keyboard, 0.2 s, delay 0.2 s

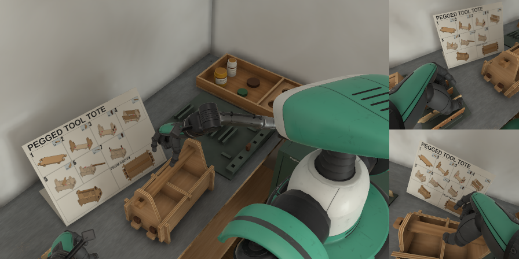R -89 883 791, -25 95 -20, -70 -3 71, 41, tips 15 10 124, 15 87 125, 6 43 74, -10 40 66, -21 39 60. L -269 937 517, 38 86 33, 65 0 -76, 20, tips 15 -22 124, 15 -71 125, 6 -44 74, -10 -40 66, -21 -39 60. Base. Camera 1131, 0 70 71, 100 0 0

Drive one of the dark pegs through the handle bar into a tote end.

R> d26 w39 e7 j1 x14 thumb 0 -2 0 index 0 1 0 little 0 0 -1 L> x1
